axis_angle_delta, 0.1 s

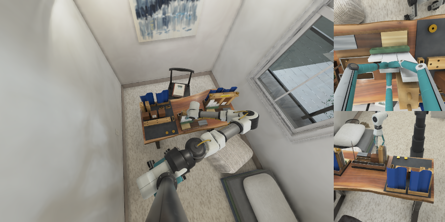R 323 -473 921, 9 -5 -99, 79 61 4, 6, tips 0 -8 197, 5 -1 196, -13 7 199. Base. Camera 27 -44 2012, 39 -22 -89, -50 -86 0

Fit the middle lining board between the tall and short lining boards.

position: 0.0 0.1 0.0; rotation: 0.84 -0.18 -0.51 0.2; gripper: 0.0; thumb: 0.0 1.0 -0.3; index: -1.2 -0.3 -0.5; middle: 1.7 -1.6 -0.9
base: 0.0 0.0 0.0
